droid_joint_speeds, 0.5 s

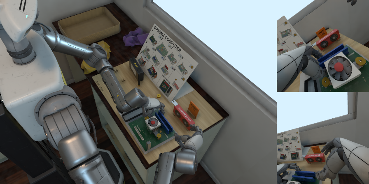R joints -1 66 -34 117 37 -15 79, 529 -305 185, 13 75 -64, 99 -17 0, 69, tips 12 8 134, 26 94 136, 7 94 135, -11 43 71. L joints 44 14 -87 97 9 -82 99, 500 -102 68, -6 -7 -100, -100 4 5, 51, tips 17 -42 133, 25 -109 135, 6 -109 136, -11 -46 60. Torso joints 886. Base. Camera 81 -602 1133, 33 51 -79, 84 -53 0

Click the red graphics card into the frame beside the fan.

[0.00, 0.00, 0.00, 0.00, 0.00, 0.00, 0.00, 0.33, 0.000, 0.000, 0.000, 0.000, 0.000, 0.000, 0.000, 0.000, 0.000, 0.000, 0.000, 0.000, 0.03, 0.00, 0.03, -0.03, 0.04, 0.02, -0.03, 0.52, 0.000, 0.000, 0.000, -0.001, 0.002, 0.000, 0.000, 0.000, 0.000, 0.000, 0.000, 0.000, 0.000, 0.000, 0.000, 0.000]
